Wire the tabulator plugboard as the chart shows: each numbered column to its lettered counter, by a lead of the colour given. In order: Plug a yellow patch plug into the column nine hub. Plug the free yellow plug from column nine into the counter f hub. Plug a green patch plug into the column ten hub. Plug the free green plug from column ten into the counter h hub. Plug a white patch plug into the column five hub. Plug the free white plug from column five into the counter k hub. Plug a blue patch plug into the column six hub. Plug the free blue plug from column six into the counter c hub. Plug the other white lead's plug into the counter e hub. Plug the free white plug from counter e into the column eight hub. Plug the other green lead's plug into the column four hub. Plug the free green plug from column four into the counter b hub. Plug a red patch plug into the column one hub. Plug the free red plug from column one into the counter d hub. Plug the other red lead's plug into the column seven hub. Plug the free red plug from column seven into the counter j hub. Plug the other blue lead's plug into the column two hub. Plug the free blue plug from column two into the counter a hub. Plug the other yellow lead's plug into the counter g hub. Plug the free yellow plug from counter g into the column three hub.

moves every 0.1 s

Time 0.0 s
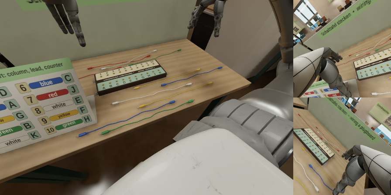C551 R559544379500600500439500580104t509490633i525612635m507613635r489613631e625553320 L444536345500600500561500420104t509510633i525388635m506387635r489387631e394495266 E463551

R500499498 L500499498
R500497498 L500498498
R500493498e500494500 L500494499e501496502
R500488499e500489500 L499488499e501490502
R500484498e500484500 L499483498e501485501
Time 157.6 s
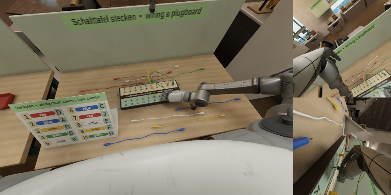C559 R531656352466552578407492465000t518539622i519562623m507548568r489547560e631571304 L502533359500600500518500402074t509510633i516388634m506453580r489456571e422491311 E490559

Rt499514494
R499499499t499514494
R499498499t499514494
R499497499501500503500t499514494i503487493
R500498499503500506500t499510496i502491495
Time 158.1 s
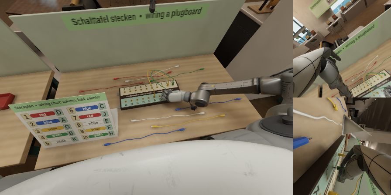C559 R531656352465551578407489465000t518539622i519562624m507548568r489547560e631571304 L502533359500600500518500402074t509510633i516388634m506453580r489456571e423491311 E490559

R500499498504500507500t498506498i501494498
R500499498504500507500t498506498
R500499498503500505500t498506498
R500501499t498506498
R499502499t498506498i501495497
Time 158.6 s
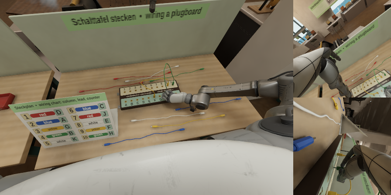C559 R531656352461544581408483464000t518539623i519561624m507548568r489547560e630574303 L502533359500600500518500402074t509510633i516388634m506453580r489456571e422491311 E490559

R498503499t498506497
R499503499t498506497
R500504499t498508497i501493497
Rt498509497i501492496
Rt499510496i502490495
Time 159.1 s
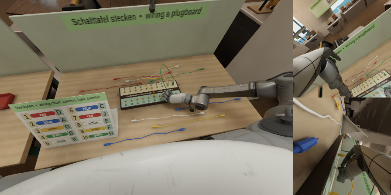C559 R531657352460544581408483464000t518539622i519562623m507548568r489547560e630575303 L502533359500600500518500402074t509510633i516388634m506453580r489456571e422491311 E490559

Rt499512496i502489495
Rt499513495i503488494
Rt499514494i503487493
Rt499513495i502487493
Rt499513495
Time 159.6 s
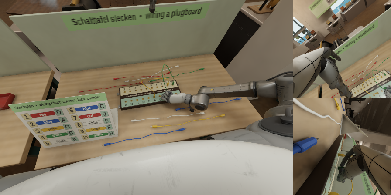C559 R531657352461544581408483464000t518540622i520562624m507548568r489547560e630575303 L502533359500600500518500402074t509510633i516388634m506453580r489456571e422491311 E490559

R499498499t499513495
R499496499t499513495
R499496499498500498500t499511495i502489494
R500497498496500497500t498507497i501493497
R500497499495500497500t498506497i501494497
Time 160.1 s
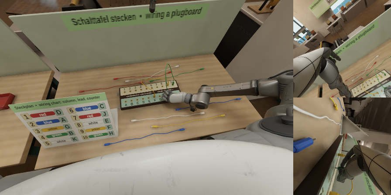C559 R531657352462548579408484465000t518539622i519562624m507548568r489547560e630573304 L502533359500600500518500402074t509510633i516388634m506453580r489456571e422491311 E490559

R499498499496500497500t498506498
Rt498506498
R499500499499500499500t498506498
R499502498t498506498
R499504498t498506498
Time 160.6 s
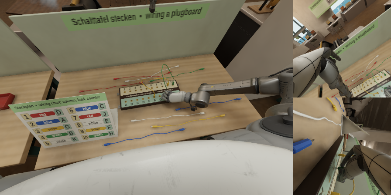C559 R531657352463552577407486465000t518539622i519562623m507548568r489547560e630571305 L502533359500600500518500402074t509510633i516388634m506453580r489456571e422491311 E490559

R499504499t498506497
R500503499t498507497
Rt498508497i501493497
Rt498510497i501491496
Rt499511496i502490495
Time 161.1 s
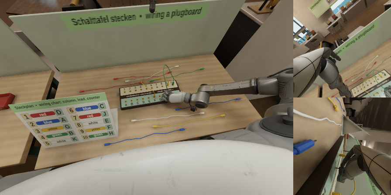C559 R531658352463552577407486465000t518539622i519562623m507548568r489547560e630572305 L502533359500600500518500402074t509510633i516388634m506453580r489456571e423491311 E490559

Rt499512495i502489494
Rt499514494i502487493
Rt499513494
R499499499t499514494
R499497499t499514494
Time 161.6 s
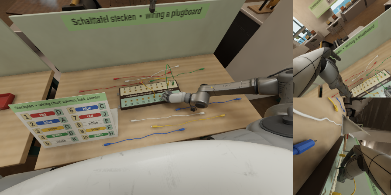C559 R532658352463552577407486466000t518539622i519562623m507548568r489547560e630572305 L502533359500600500518500402074t509510633i516388634m506453580r489456571e422491311 E490559

R499496499498500498500t499513495i503488494
R499496500496500495500t498509496i502492496m500501500
R498497499494500492500t498506498i501495498
R498497499493500492500t498506498
R499498499493500492500t498506498
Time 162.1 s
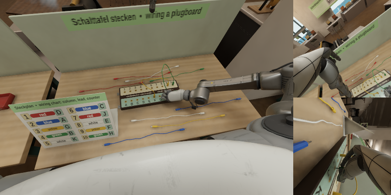C559 R532658352469562572406493467000t518539622i519562624m507549568r489547560e629568307 L502533359500600500518500402074t509510633i516388634m506453580r489456571e422491311 E490559

R499497499493500492500t498507497i501494497
R499498499495500494500t498506497
R499500499t498508497i501493497
R498502499t498506498i500495498
R498503499t498506498
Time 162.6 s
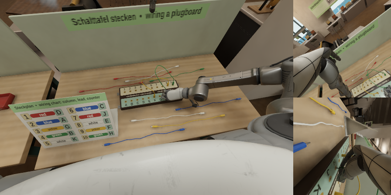C559 R532658352474568568406497467000t518539622i519562624m507549568r489547560e628564311 L502533359500600500518500402074t509510633i516388634m506453580r489456571e423491311 E490559

R499503498t498506497
R499503498t498506497
Rt498507497i501493497
Rt498509497i502492496
Rt498510496i502491495
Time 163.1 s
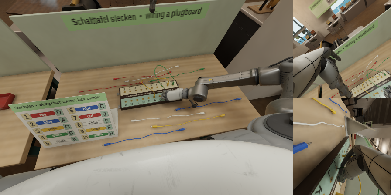C559 R531659352474568568406497467000t518539622i519562624m507549568r489547560e627565311 L502533359500600500518500402074t509510633i516388634m506453580r489456571e423491311 E490559

Rt498511496i502489495
Rt499513495i502488494
Rt499514495
Rt499514494
R500501499t499516493i502485491r500500501
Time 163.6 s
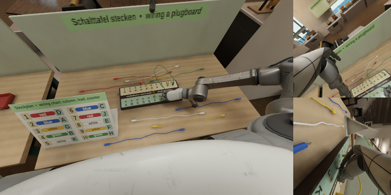C559 R531659352474568568406497467000t518539622i519562624m507549568r489547560e627565311 L502533359500600500518500402074t509510633i516388634m506453580r489456571e423491311 E490559

R500502499t500521490i503481488
R499503499t500522490i504480488
R499505499t500522490
R500507498t500522490
R500509498t500522490
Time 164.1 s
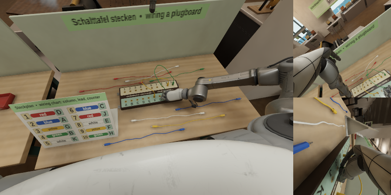C559 R532661352474568569406497467000t518540622i520562624m507549568r489547561e627565311 L502533359500600500518500402074t509510633i516388634m506453580r489456571e423491312 E490559

R499511498t500522490
R499510498t500522490i503480488
R499509498t500522490
Rt502523490
Rt503523490
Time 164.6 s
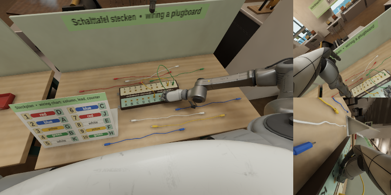C559 R532662352473568569406497467000t518539622i520561623m507549568r489547561e626567312 L502533359500600500518500402074t509510633i516388634m506453580r489456571e423491312 E490559

R499503499t503523490
R499500499t503523490
Rt503523490
R499500499t503523490
Rt503523490
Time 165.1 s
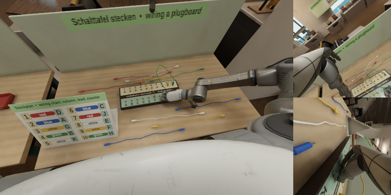C559 R532662352474568568406497467000t518539622i519561623m507549568r489547561e626566311 L502533359500600500518500402074t509510633i516388634m506453580r489456571e422491311 E490559

Rt503522490
Rt503522490i504480488
Rt503522490
Rt502522490
Rt502522490
Rt502522490
Rt502522490
Rt502522490
Rt501514494i502487493
Rt500502499i500498499
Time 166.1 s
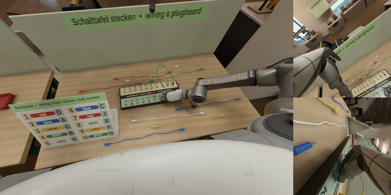C559 R532662352474568568406497467000t518539622i519561623m507549568r489547561e626566311 L502533359500600500518500402074t509510633i516388634m506453580r489456571e422491311 E490559

Rt500499500i500501500
hold
R499500499t500499500i500501500
Rt500499500i500502500
Rt499495500i499505500
Rt499492500i499508500m500499505r500498504
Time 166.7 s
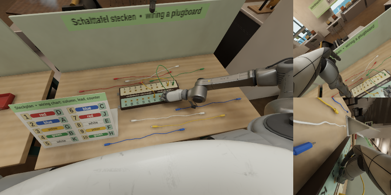C559 R532662352474568568406497467005t517536622i518565623m507549568r489546561e626566311 L502533359500600500518500402074t509510633i516388634m506453580r489456571e423491311 E490559

Rt499492500i499506500m500499506r500497507
Rt499494500m500500506r500497507
R499496499m500500506r500499506
R498488501m500499505
R498485502t500502500i500498500m500499505r500500503
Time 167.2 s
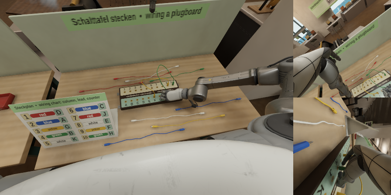C559 R531659353474568568406497467014t516528622i518570623m507547578r489543570e627565311 L502533359500600500518500402074t509510633i516388634m506453580r489456571e422491311 E490559

R498490500t501504500i501496500
Rt501504500
Rt501504500i501496500
Rt501504500i500496500
R499499499t501504500i500496500
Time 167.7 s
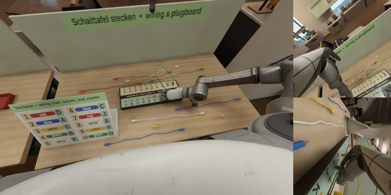C559 R531658353474568568406497467005t517535622i519564623m507547580r489543572e627563311 L502533359500600500518500402074t509510633i516388634m506453580r489456571e422491311 E490559

Rt501504500i500496500
Rt500504500i500496500
Rt500499500i499500500
Rt500507498i501493497m500500499r500501499
Rt501516494i503485492m500500496r500500497
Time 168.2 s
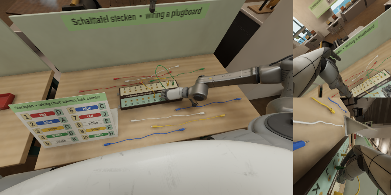C559 R531658353474568568406497467001t518538622i519562624m507547580r489544571e627563312 L502533359500600500518500402074t509510633i516388634m506453580r489456571e423491311 E490559

Rt502523491i504478487r500500497
Rt502521491m500500496r500500497
Rt502521491m500500497r500500497
Rt502521491m500500497r500500497
Rt502521491m500500497r500500497
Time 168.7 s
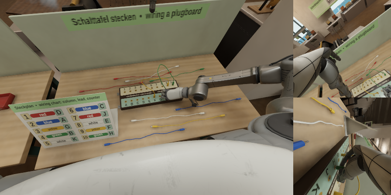C559 R531658353474568568406497467000t518539622i521561623m507547573r489543566e627563312 L502533359500600500518500402074t509510633i516388634m506453580r489456571e423491311 E490559

Rt502521491m500500497r500501497
Rt502521491m500500497r500501497
Rt502521491i503479487m500500497r500501497
R500498499t502521491m500501497
R500496499t502521491r500501498
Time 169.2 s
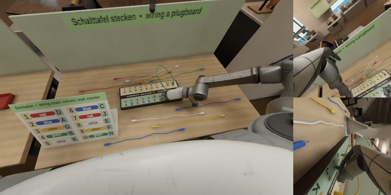C559 R532658353474568568406497467000t518539622i519561623m507548568r489545561e627563311 L502533359500600500518500402074t509510633i516388634m506453580r489456571e423491311 E490559

R499493499t502521491
R498492499t502521491r500502499
R498490498t502521491
R499490498t502521491
R499487498t502521491i504479488
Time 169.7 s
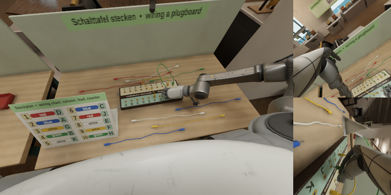C559 R532654353474568568406497467000t518539622i519561623m507548568r489547560e628560311 L502533359500600500518500402074t509510633i516388634m506453580r489456571e423491311 E490559

R499484499t502521491
R498479499t502521491
R498476498t502521490
R499479498t502521490
R499488498t502521490
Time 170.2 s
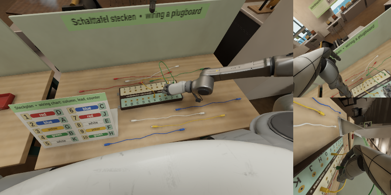C559 R532643353474568568406497467000t518539622i520561624m507548568r489547560e630553310 L502533359500600500518500402074t509510633i516388634m506453580r489456571e423491311 E490559

Rt502521490
Rt502521491
Rt502521491
Rt502521491
Rt503521490
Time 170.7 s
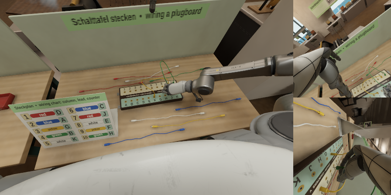C559 R532643353474568568406497467000t518539622i520561624m507548568r489547560e630552310 L502533359500600500518500402074t509510633i516388634m506453580r489456571e422491311 E490559

Rt503521490
Rt503521490
Rt503521491
Rt503521491
Rt503521491
Rt503521490
Rt503521490
Rt503521490
Rt503521491
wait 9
R499506498501500501500
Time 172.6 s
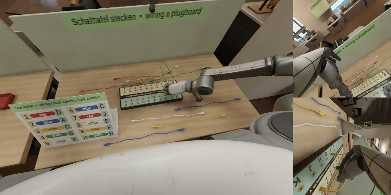C559 R532643353473568568406497467000t518539622i520561624m507548568r489547560e630552310 L502533359500600500518500402074t509510633i516388634m506453580r489456571e423491311 E490559

R499513498e499515499
R499516498502500502500e499519498
R499515497502500502500
R499516497502500502500
R499515497502500501500
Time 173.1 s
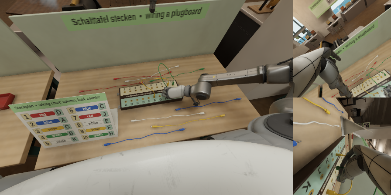C559 R532653352471565570406495466000t518539622i520560624m507548568r489547560e630561309 L502533359500600500518500402074t509510633i516388634m506453580r489456571e422491311 E490559

R500512498
R499506499501500500500
R497503503
R495500507
R493499503
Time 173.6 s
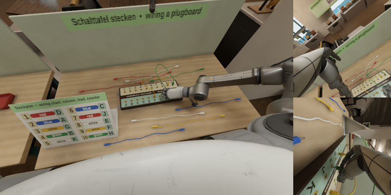C559 R530655354471564571406495466000t518539622i520560624m507548568r489547560e628564310 L502533359500600500518500402074t509510633i516388634m506453580r489456571e422491311 E490559

R493499495
R495499490
R499498489
R502498490
R505499492
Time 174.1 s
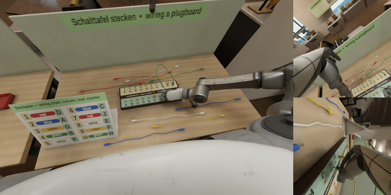C559 R530655350471564571406495466000t518539622i520560624m507548568r489547560e630567307 L502533359500600500518500402074t509510633i516388634m506453580r489456571e422491311 E490559

R506500494
R508499497
R508499501
R506499505
R503499507
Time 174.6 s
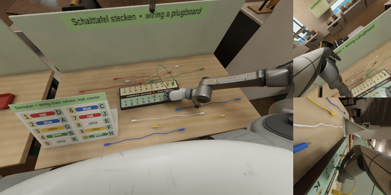C559 R534655352471564571406495466000t518539622i520560624m507548568r489547560e630562308 L502533359500600500518500402074t509510633i516388634m506453580r489456571e422491311 E490559

R500499508
R496499507t505522490
R493499506
R491499503
R491499499
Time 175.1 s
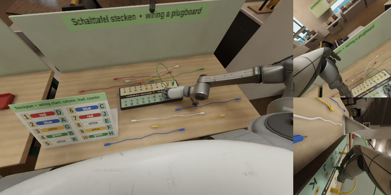C559 R532655355471564571406495466000t518539623i520560624m507548568r489547560e628562311 L502533359500600500518500402074t509510633i516388634m506453580r489456571e423491311 E490559

R495498493
R500498490
R502498492
hold
hold
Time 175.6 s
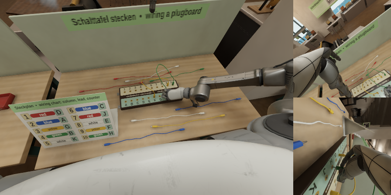C559 R532655352471564571406495466000t518539623i520560624m507548568r489547560e629564309 L502533359500600500518500402074t509510633i516388634m506453580r489456571e422491311 E490559

hold
hold
R498499498504500502500
R498500497507500503500
R499501497506500502500
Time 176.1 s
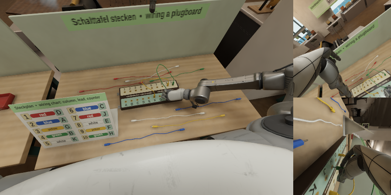C559 R531655352469559575406494466000t518539623i520560624m507548568r489547560e630567306 L502533359500600500518500402074t509510633i516388634m506453580r489456571e423491311 E490559

hold
R499502499
R498503499e499506499
R498503499t506522489e499506499
R499503498t506522489e498503501
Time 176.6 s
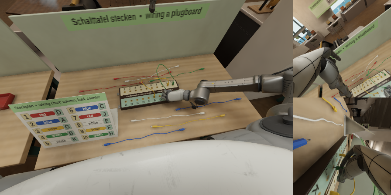C559 R531657352469558575406495466000t518539622i520560624m507548568r489547560e631570304 L502533359500600500518500402074t509510633i516388634m506453580r489456571e422491311 E490559

Rt506522489e497501503
Rt506522489
R499501499t506522490
Rt506522490
Rt506522490
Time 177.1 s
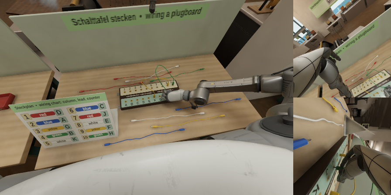C559 R531657352469558575406495466000t518539622i520560624m507548568r489547560e631570305 L502533359500600500518500402074t509510633i516388634m506453580r489456571e422491311 E490559

Rt506522489
Rt506522489i503480487
R499503499t506522489
R499505499t506522490
R500506498t506522490
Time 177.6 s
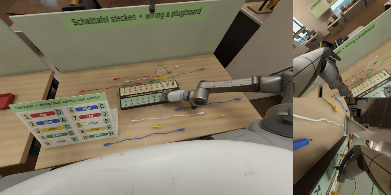C559 R531658352469558575406495466000t518539622i520560624m507548568r489547560e630570305 L502533359500600500518500402074t509510633i516388634m506453580r489456571e422491311 E490559

R499507498t506522490
R499510498t506522490
R500511499t507522490
R499510499t507522490i504481488
R499509499t502522490
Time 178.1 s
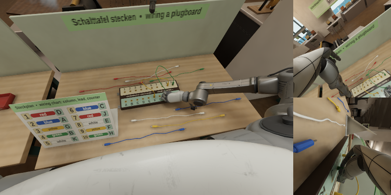C559 R531660352469558576406495466000t518538622i519560623m507548568r489547560e629572306 L502533359500600500518500402074t509510633i516388634m506453580r489456571e422491312 E490559

Rt502522490i504480488
R499503499t502522490
R499501499t502522490
R499500499t502522490
Rt502522490
Rt502522490
